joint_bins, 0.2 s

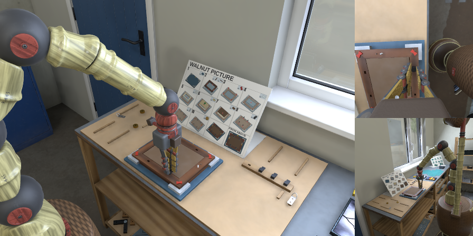R joints 16 -2 31 106 0 45 75, 472 -129 869, 0 0 -100, -100 3 0, 13. Torso joints 80. Camera -37 -628 1597, 61 54 -58, 66 -75 -2

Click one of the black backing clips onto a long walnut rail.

124 128 129 129 128 126 132 15 128
